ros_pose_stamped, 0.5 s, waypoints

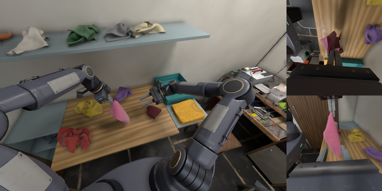R 467 -138 1046, -1 94 -34, 100 1 0, 43. L 468 44 1106, 0 -34 -94, 100 1 0, 2. Base. Camera 50 -23 1573, 65 -19 -73, -28 -96 0
right_pose: {position: {x: 0.4669, y: -0.1383, z: 1.0464}, orientation: {x: -0.578, y: -0.579, z: -0.404, w: 0.409}}
right_gripper: {position: 0.0429}
left_pose: {position: {x: 0.4678, y: 0.0442, z: 1.1058}, orientation: {x: 0.694, y: 0.699, z: -0.123, w: 0.120}}
left_gripper: {position: 0.0025}
base: {forward: 0.0000, left: 0.0000, turn_left: 0.000}

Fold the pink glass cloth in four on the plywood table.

right_pose: {position: {x: 0.4670, y: -0.1384, z: 1.0463}, orientation: {x: -0.578, y: -0.579, z: -0.404, w: 0.409}}
left_pose: {position: {x: 0.4679, y: 0.0442, z: 1.1059}, orientation: {x: 0.694, y: 0.699, z: -0.123, w: 0.120}}
left_gripper: {position: 0.0052}
base: {forward: 0.0002, left: -0.0001, turn_left: 0.000}
